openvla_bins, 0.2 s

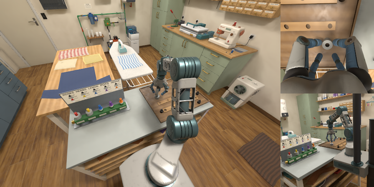R 152 -9 882, 0 70 71, -93 -26 26, 53, tips 0 -36 157, 36 0 158, 0 36 157, -36 0 158. Base. Head -23 46. Camera 704, 0 -70 -72

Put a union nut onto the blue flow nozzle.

127 142 143 128 128 128 84 128 128 128 126 128 127 128 127 128 130 128 127 128 128 128 128 128
